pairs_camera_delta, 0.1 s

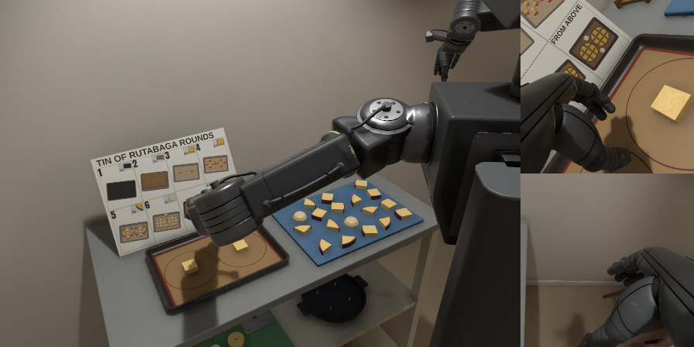R 512 -274 1085, 6 86 51, 21 -51 83, 81, tips 13 -10 103, 18 89 104, 3 90 105, -11 90 102, -24 88 86. L -125 180 1091, 5 86 51, 11 50 -86, 42, tips 12 -13 104, 20 -67 105, 6 -67 105, -8 -34 54, -18 -32 49. Base. Camera 781, -6 -86 -51

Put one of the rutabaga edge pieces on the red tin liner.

R: position x=+0 y=+0 z=+0 | L: position x=+41 y=-19 z=+21 rotation rx=+0.7 ry=+10.7 rz=+6.4 grip=-1 thumb thumb_x=+0 thumb_y=+0 thumb_z=+0 index index_x=+0 index_y=+0 index_z=+0 middle middle_x=+0 middle_y=+0 middle_z=+0 ring ring_x=+0 ring_y=+0 ring_z=+1 little little_x=+0 little_y=+0 little_z=+0 | base forward=+0 left=+0 turn_left=+0.0
